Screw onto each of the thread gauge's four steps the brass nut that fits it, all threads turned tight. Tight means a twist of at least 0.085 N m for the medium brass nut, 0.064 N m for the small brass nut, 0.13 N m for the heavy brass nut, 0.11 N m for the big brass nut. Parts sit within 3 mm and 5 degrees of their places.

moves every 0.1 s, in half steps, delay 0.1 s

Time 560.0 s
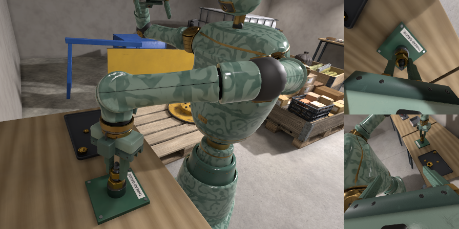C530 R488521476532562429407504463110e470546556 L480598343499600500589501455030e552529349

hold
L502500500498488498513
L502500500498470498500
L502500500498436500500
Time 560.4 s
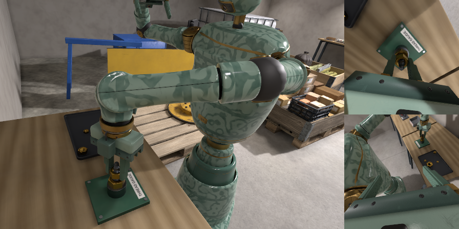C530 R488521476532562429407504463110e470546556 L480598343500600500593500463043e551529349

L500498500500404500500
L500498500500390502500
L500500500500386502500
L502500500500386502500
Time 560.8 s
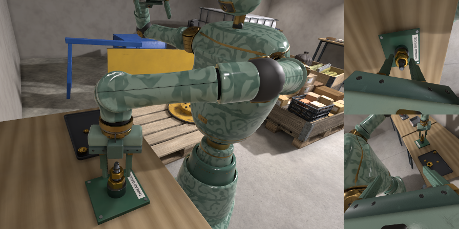C530 R488521476532562429407504463110e470546556 L480598343500600500596500527043e551530349

L502498500500386502500
L502498502500386502500
L502498502500386502500
L500500500500386502500
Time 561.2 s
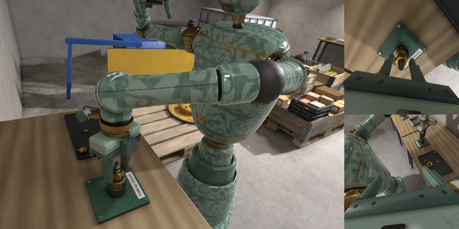C530 R488521476532562429407504463110e470546556 L480598343500600500535500594043e552531349

L500500500500384502500
L500500500500386502500
L502498500500386502500
L502498500500386502500
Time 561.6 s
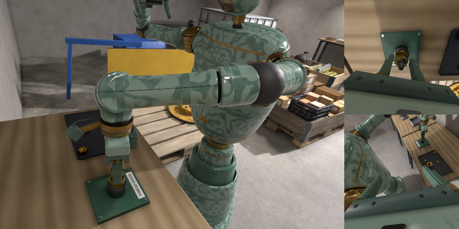C530 R488521476532562429407504463110e470546556 L480598343500600500463500593043e552531348

L502500500500386502500e500496500
L500500500500388500500
L500498500500386502500
L500498500500386502500
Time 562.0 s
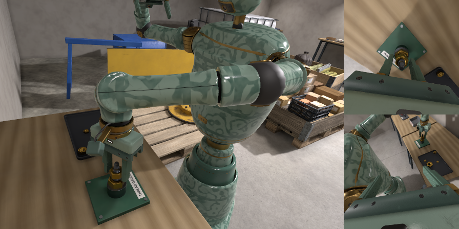C530 R488521476532562429407504463110e469546556 L480598343500600500403500525043e552531348

L502500500500384502500
L502500500500384502500
L502500500500386502500
L502498500500386502500
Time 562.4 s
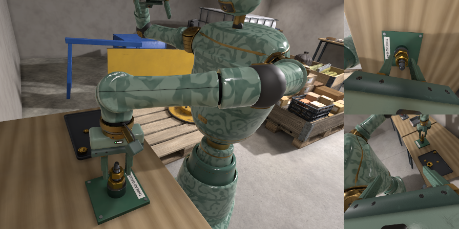C530 R488521476532562429407504463110e469546556 L480598343499600500417499444043e552532348

L500498500500386502500
L500498502500388502500
L500500502500392502500
L502500500500420500500
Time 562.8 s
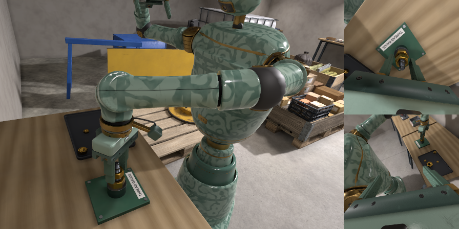C530 R488521476532562429407504463110e469546556 L480598343499600499483499401043e552534348

L502498500502452500481
hold
L502498500500502500500
L502498502500524500500
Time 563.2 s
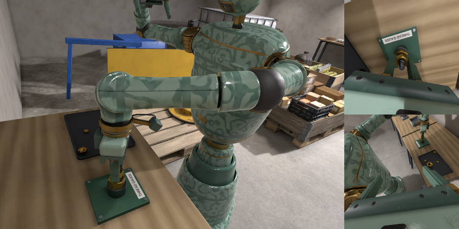C530 R488521475532562429407504463110e469546556 L480598343500600500504500400030e552534348

L502498502500548500500
L502498502500578500492
L502498502500602498500
L502498502500614498500
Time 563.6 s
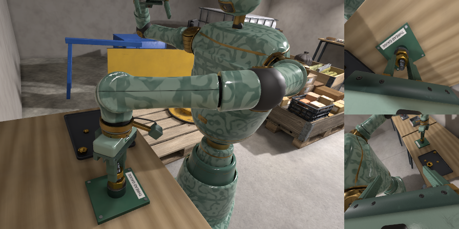C530 R488521475532562429407504463110e469546556 L480598343499600500454500411030e552533348

L502498502500616498500
L502498502500614498500
L502498502500616498500
L502498502498616498500
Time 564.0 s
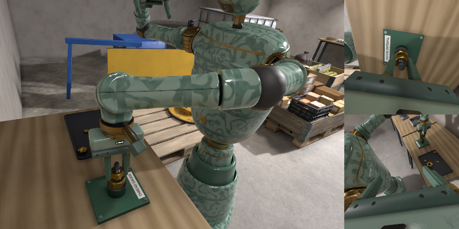C530 R488521475532562429407504463110e469546556 L480598343499600501403499476030e552532348

L502498502498614498500
L502498502500614498500
L502498502500614498500
L502498502498616498500
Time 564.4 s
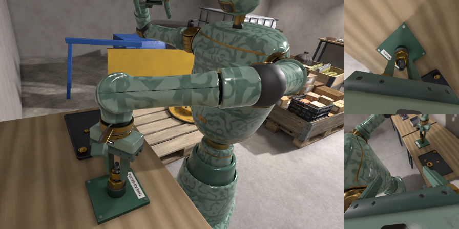C530 R488521475532562429407504463110e469546556 L480598343499600501417499555030e552532348

L502498502498614498500
L502498502498614498500
L502498502498614498500
L502498502498616498500
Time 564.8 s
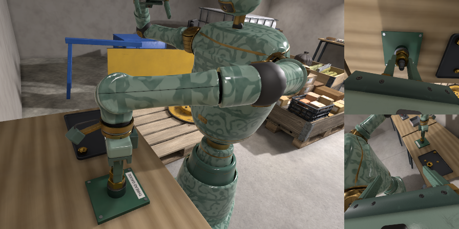C530 R488521475532562429407504463110e469546556 L480598343499600501485499599030e552531348

L502498500498616498500
L502498500498616498500
L502498500498616498500
L502498500498614498500
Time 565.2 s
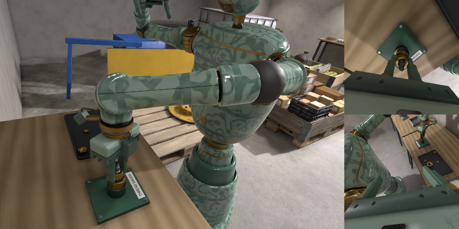C530 R488521475532562429407504463110e469546556 L480598343500600501564499577030e552531349

L502498500498614498500
L502498500498614498500
L502498500498614498500
L502498500497614497500
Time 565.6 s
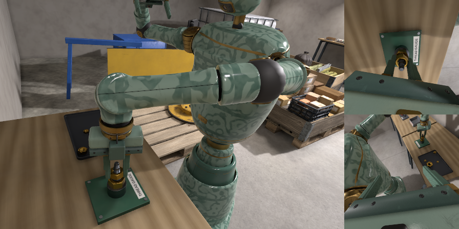C530 R488521475532562429407504463110e469546556 L480598343500600501600500504030e552530349

L502498500497608497500
L502498500498568498500
hold
hold
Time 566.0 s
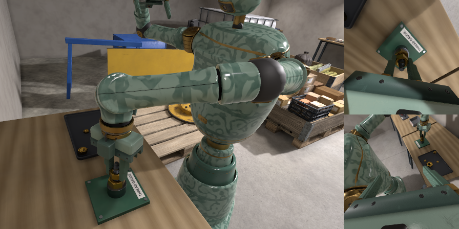C530 R488521475532562429407504463110e469546556 L480598343500600500589500455030e552530349

hold
L502498500498488500513
L502498500498470500500
L502498500498436500500
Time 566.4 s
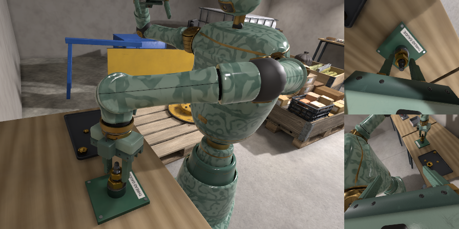C530 R488521476532562429407504462110e469546556 L480598343500600500593500464043e552530349

L500500500500406500500
L500500502500390500500
L502500502500384502500
L502498500500386502500
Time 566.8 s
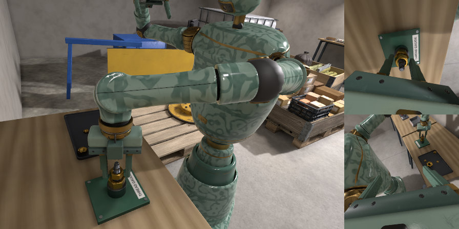C530 R488521476532562429407504463110e469546556 L480598343501600500593499537043e551530349

L502498500500386502500
L500498500500386502500
L500500500500386502500
L502500500500388502500
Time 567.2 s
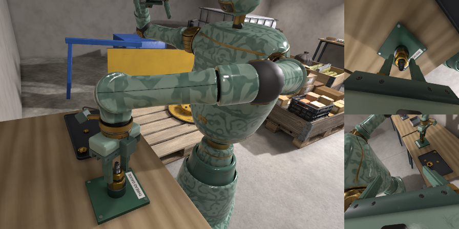C530 R488521476532562429407504463110e469546556 L480598343501600500534500594043e551531349

L502498500500388502500
L502498502500384502500
L500500500500384502500e498496502
L500500500500384502500
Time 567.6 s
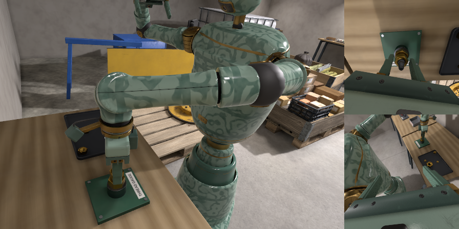C530 R488521476532562429407504463110e469546556 L480598343500600501463499593043e552532348

L500498500500386502500
L502498500500386502500
L502500500500386502500
L502500500500386500500
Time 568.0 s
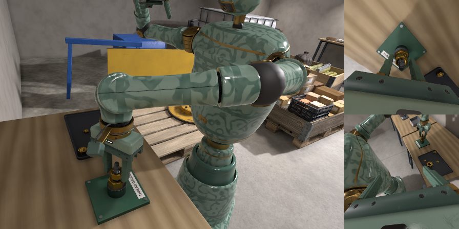C530 R488521475532562429407504463110e470546556 L480598343499600500403499525043e552531348

L502500500500386500500
L500498500500386502500
L500498500500384502500
L502498500500384502500
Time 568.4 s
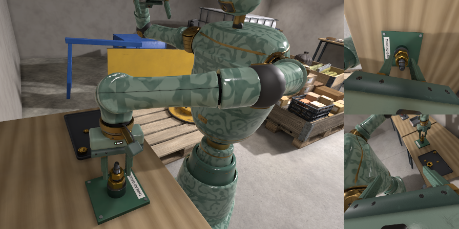C530 R488521476532562429407504463110e470546556 L480598343499600500417500445043e552533348

L502500500500386502500
L500500500500388502500
L500498502500392500500
L502498502500420500500
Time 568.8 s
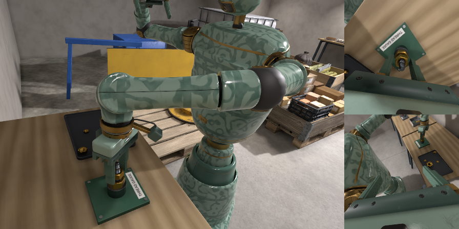C530 R488521475532562429407504463110e470546556 L480598343500600500484500401043e552534348

L502496500500456500481
L502496500500482500500
L500498500500500500500
L500498502500524500500
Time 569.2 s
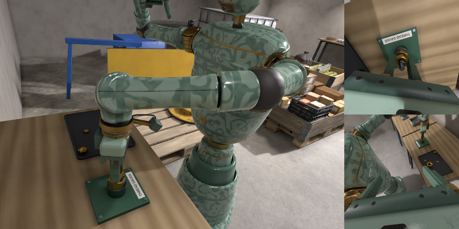C530 R488521475532562429407504462110e470546556 L480598343500600500504500400030e552534348

L500498502500548500500
L500498502500578500492
L500498502500602500500
L500498502500612498500
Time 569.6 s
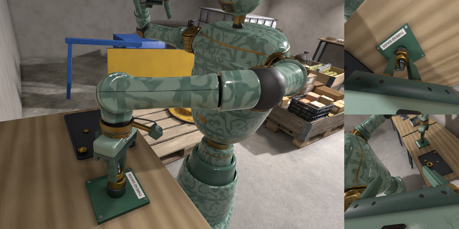C530 R488521475532562429407504462110e470546556 L480598343499600500454499411030e552533348

L500498502500614498500
L502498502500614498500
L502498502500618498500
L502498502500614498500
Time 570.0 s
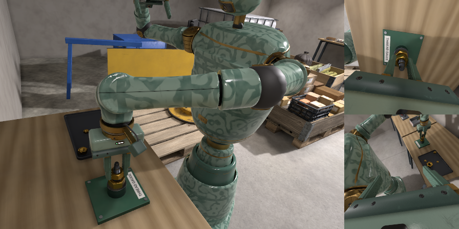C530 R488521475532562429407504463110e470546556 L480598343499600500403499475030e553532348

L502498502500616498500
L502498502498616498500
L502498502499614496500
L502498502499614496500
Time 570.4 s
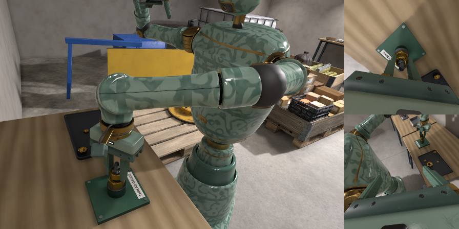C530 R488521475532562429407504463110e470546556 L480598343499600501417499556030e552532348

L502498502498614498500
L503498503498616498500
L503498503499614496500
L503498503499614496500
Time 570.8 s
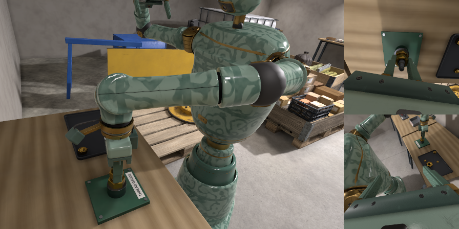C530 R488521475532562429407504463110e470546556 L480598343500600501486499599030e552531348

L503498503498614498500
L502498500498614498500
L502498500498614498500
L502498500498616498500
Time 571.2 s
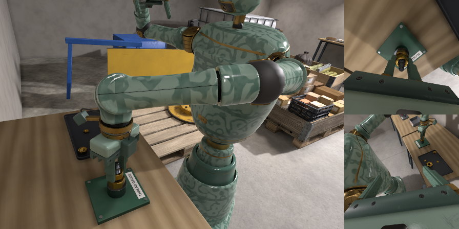C530 R488521476532562429407504463110e470546556 L480598343500600501564500577030e552531349

L502498500498614498500
L502498500498614498500
L502498500498616498500
L502498500497616497500
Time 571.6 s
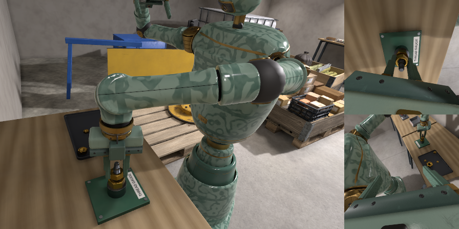C530 R488521475532562429407504463110e470546556 L480599343500600501599500515030e552530349

L502498500497608497500
L502498500498568498500
hold
hold
